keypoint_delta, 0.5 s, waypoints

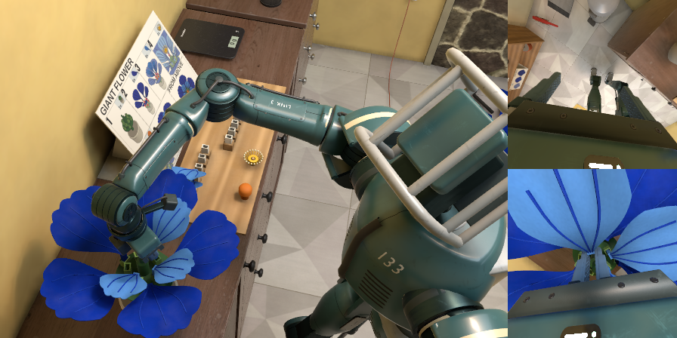R -163 1005 594, 18 97 15, 65 0 -76, 11. L 13 944 220, 0 100 0, -21 0 98, 110. Base. Camera 1242, 4 78 63, 100 -5 0

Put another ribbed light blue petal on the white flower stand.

R500512500503500497497500503 L500500500 B500500500
